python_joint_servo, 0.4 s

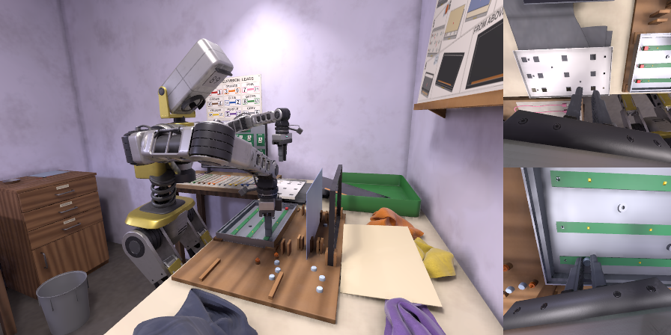R joints 96 25 -114 109 -92 68 74, 379 -72 32, 0 0 -100, -15 99 0, 14. L joints 130 78 -119 115 102 -97 15, 357 360 203, 0 0 -100, -36 -93 0, 18. Torso joints 358. Base. Camera 550 -805 401, -28 94 -20, 96 28 -4
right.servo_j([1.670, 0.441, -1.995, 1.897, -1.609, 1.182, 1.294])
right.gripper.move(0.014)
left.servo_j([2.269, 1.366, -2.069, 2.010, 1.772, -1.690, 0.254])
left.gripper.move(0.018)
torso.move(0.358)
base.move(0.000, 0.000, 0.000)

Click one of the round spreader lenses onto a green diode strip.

right.servo_j([1.673, 0.446, -1.995, 1.906, -1.612, 1.183, 1.298])
right.gripper.move(0.000)
left.servo_j([2.271, 1.365, -2.068, 2.009, 1.774, -1.692, 0.255])
